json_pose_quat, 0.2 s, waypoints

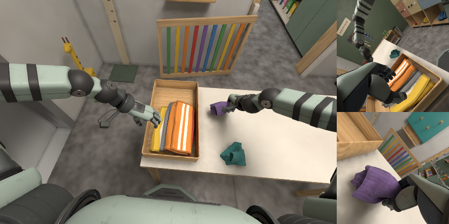R 559 -256 61, 0 1 -100, 100 0 0, 6, tips 13 22 105, 22 40 105, 3 41 107, -10 38 103. L 376 106 176, 1 -7 -100, 3 100 -7, 46, tips 13 -10 105, 17 -69 105, 3 -69 105, -10 -69 102. Base. Head 5 58. Camera 123 6 686, 52 5 -85, 9 -100 0
{"right": {"position": [0.559, -0.256, 0.061], "rotation": [0.002, -0.706, -0.708, -0.003], "gripper": 0.006, "thumb": [0.013, 0.022, 0.105], "index": [0.022, 0.040, 0.105], "middle": [0.003, 0.041, 0.107], "ring": [-0.010, 0.038, 0.103]}, "left": {"position": [0.376, 0.106, 0.176], "rotation": [0.007, 0.014, 0.999, -0.035], "gripper": 0.046, "thumb": [0.013, -0.010, 0.105], "index": [0.017, -0.069, 0.105], "middle": [0.003, -0.069, 0.105], "ring": [-0.010, -0.069, 0.102]}, "base": [0.000, 0.000, 0.000], "head": [0.087, 1.013]}

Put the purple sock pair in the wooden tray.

{"right": {"position": [0.562, -0.253, 0.081], "rotation": [0.008, -0.706, -0.708, 0.003], "gripper": 0.000, "thumb": [0.014, 0.046, 0.098], "index": [0.016, 0.030, 0.101], "middle": [0.004, 0.032, 0.102], "ring": [-0.010, 0.038, 0.102]}, "left": {"index": [0.018, -0.069, 0.105]}}
